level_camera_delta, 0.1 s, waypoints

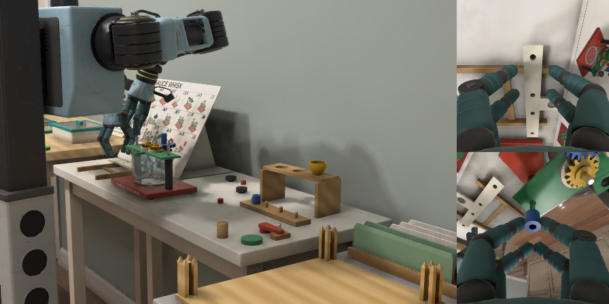R -275 266 1871, -33 94 3, -13 -1 -99, 14, tips 19 -15 130, 19 15 131, -19 8 128, -19 -6 127. L -352 376 2089, 0 100 0, 83 0 56, 38, tips 18 27 131, 19 -27 131, -19 -27 131, -19 27 131. Base. Camera 430, 0 18 98, 100 0 0

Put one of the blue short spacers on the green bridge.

R500506499501500500486t500507498i500489496m500499500r500501499 L500500500500501500501t500500500i500500500m500500500r500500500 B500500500
